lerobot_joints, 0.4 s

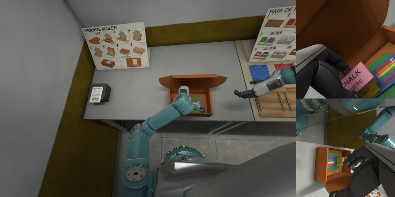R joints 56 48 -28 109 101 -92 -89, 459 -199 1046, 47 25 -85, -60 80 -9, 66, tips 15 7 124, 21 87 125, 4 87 125. L joints 40 14 -46 121 8 -105 46, 461 67 928, 2 0 -100, -100 7 -2, 40, tips 15 -8 124, 21 -63 126, 4 -62 126. Torso joints 305. Base. Camera 166 145 1648, 37 16 -91, 5 -99 -15
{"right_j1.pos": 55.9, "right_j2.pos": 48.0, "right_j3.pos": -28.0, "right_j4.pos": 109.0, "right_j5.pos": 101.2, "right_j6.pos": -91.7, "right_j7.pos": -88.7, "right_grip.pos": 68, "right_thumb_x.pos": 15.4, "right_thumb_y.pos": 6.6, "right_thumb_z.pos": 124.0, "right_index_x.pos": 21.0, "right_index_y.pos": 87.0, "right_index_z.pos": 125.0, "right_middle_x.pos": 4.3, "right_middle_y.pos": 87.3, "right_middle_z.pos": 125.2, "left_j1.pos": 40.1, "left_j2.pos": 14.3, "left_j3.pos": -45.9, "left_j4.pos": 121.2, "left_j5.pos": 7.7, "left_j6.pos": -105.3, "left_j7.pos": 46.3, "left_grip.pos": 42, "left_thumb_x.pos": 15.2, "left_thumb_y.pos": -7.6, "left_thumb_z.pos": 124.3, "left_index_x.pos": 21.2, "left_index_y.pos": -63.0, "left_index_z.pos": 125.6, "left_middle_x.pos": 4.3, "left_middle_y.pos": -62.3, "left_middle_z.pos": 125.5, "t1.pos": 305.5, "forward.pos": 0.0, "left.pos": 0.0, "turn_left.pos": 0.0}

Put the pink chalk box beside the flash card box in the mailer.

{"right_j1.pos": 55.9, "right_j2.pos": 47.9, "right_j3.pos": -28.0, "right_j4.pos": 109.1, "right_j5.pos": 101.2, "right_j6.pos": -91.6, "right_j7.pos": -88.6, "right_grip.pos": 68, "right_thumb_x.pos": 15.5, "right_thumb_y.pos": 6.5, "right_thumb_z.pos": 124.0, "right_index_x.pos": 20.9, "right_index_y.pos": 87.2, "right_index_z.pos": 125.0, "right_middle_x.pos": 4.3, "right_middle_y.pos": 87.0, "right_middle_z.pos": 125.2, "left_j1.pos": 48.5, "left_j2.pos": 5.1, "left_j3.pos": -58.0, "left_j4.pos": 110.5, "left_j5.pos": 6.0, "left_j6.pos": -106.5, "left_j7.pos": 58.0, "left_grip.pos": 27, "left_thumb_x.pos": 15.9, "left_thumb_y.pos": -23.0, "left_thumb_z.pos": 123.4, "left_index_x.pos": 20.8, "left_index_y.pos": -55.0, "left_index_z.pos": 123.4, "left_middle_x.pos": 4.4, "left_middle_y.pos": -56.4, "left_middle_z.pos": 123.4, "t1.pos": 305.4, "forward.pos": 0.0, "left.pos": 0.0, "turn_left.pos": 0.0}
